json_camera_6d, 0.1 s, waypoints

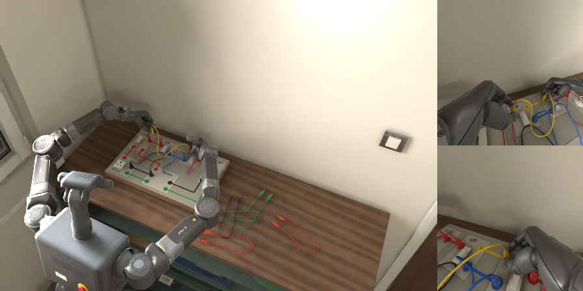R -138 24 1970, -61 35 71, 35 -68 64, 0, tips 14 36 125, 16 58 126, 7 45 63, -10 43 56, -22 42 51. L -321 -76 1922, 53 76 37, -49 63 -59, 2, tips 15 -35 124, 16 -59 125, 6 -45 65, -10 -43 58, -22 -41 52. Base. Camera 2364, 2 -68 -74
{"right": {"position": [-0.138, 0.024, 1.970], "rotation": [-0.713, -0.637, -0.293, 0.348, -0.685, 0.640], "gripper": 0.000, "thumb": [0.014, 0.036, 0.125], "index": [0.016, 0.058, 0.126], "middle": [0.007, 0.045, 0.063], "ring": [-0.010, 0.043, 0.056], "little": [-0.022, 0.042, 0.051]}, "left": {"position": [-0.321, -0.076, 1.922], "rotation": [0.691, -0.130, -0.711, -0.493, 0.635, -0.595], "gripper": 0.002, "thumb": [0.015, -0.035, 0.124], "index": [0.016, -0.059, 0.125], "middle": [0.006, -0.045, 0.065], "ring": [-0.010, -0.043, 0.058], "little": [-0.022, -0.041, 0.052]}, "base": [0.000, 0.000, 0.000]}

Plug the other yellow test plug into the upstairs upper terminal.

{"right": {"position": [-0.136, 0.032, 1.978], "rotation": [-0.747, -0.553, -0.369, 0.197, -0.714, 0.672], "gripper": 0.000, "thumb": [0.017, 0.059, 0.115], "index": [0.020, 0.034, 0.116], "middle": [0.007, 0.045, 0.064], "ring": [-0.010, 0.043, 0.056], "little": [-0.022, 0.042, 0.051]}, "left": {"position": [-0.320, -0.076, 1.923], "rotation": [0.691, -0.130, -0.711, -0.493, 0.634, -0.595], "gripper": 0.000, "thumb": [0.016, -0.042, 0.122], "index": [0.017, -0.053, 0.123], "middle": [0.006, -0.045, 0.064], "ring": [-0.011, -0.043, 0.056], "little": [-0.021, -0.041, 0.052]}, "base": [0.000, 0.001, 0.000]}
